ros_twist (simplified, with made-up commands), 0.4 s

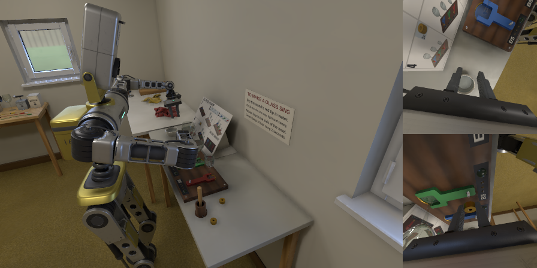R 317 165 92, -12 47 -88, -97 -24 0, 26. L 313 556 183, 10 -23 -97, -91 -41 0, 35. Base. Camera 324 -833 746, 10 88 -46, 99 -14 -5

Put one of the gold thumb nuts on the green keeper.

right_twist: {linear: {x: 0.002, y: 0.000, z: -0.060}, angular: {x: 0.00, y: 0.00, z: 0.02}}
right_gripper: {position: 0.016}
left_twist: {linear: {x: 0.000, y: 0.000, z: 0.000}, angular: {x: 0.00, y: 0.00, z: 0.00}}
left_gripper: {position: 0.035}
cmd_vel: {linear: {x: 0.000, y: 0.000}, angular: {z: 0.000}}
